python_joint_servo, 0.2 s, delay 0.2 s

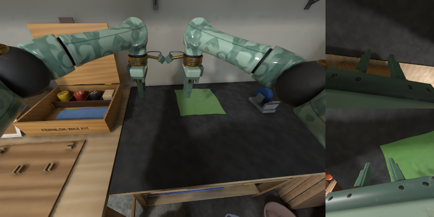R joints 112 14 -85 60 136 -123 -1, 637 -103 157, 0 0 -100, 100 1 0, 43. L joints 118 11 -97 57 141 -115 -6, 638 90 158, 0 1 -100, -100 0 0, 43. Torso joints 198. Base. Head 0 42. Camera 214 1 437, 74 0 -67, 0 -100 0
right.servo_j([1.960, 0.245, -1.481, 1.044, 2.368, -2.154, -0.020])
right.gripper.move(0.043)
left.servo_j([2.063, 0.194, -1.691, 1.003, 2.456, -2.006, -0.108])
left.gripper.move(0.043)
torso.move(0.198)
base.move(0.000, 0.000, 0.000)
head.move(0.002, 0.732)

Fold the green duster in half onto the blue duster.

base.move(0.029, -0.041, -0.032)
